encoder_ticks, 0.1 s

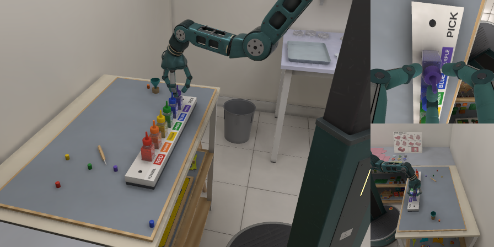R joints -34 23 73 -6 -64 -169, 480 258 118, -10 -4 -99, -91 -41 11, 34, tips 0 -26 152, 22 13 153, -22 13 153. Torso joints 824. Base. Camera -580 732 706, 76 -36 -54, -43 -90 -1
1665,2315,2882,1983,1325,121,34,0,-26,152,22,13,153,-22,13,153,824,0,0,2048

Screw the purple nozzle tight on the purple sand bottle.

1665,2312,2886,1983,1324,122,35,0,-25,153,23,13,153,-22,13,153,824,0,0,2048
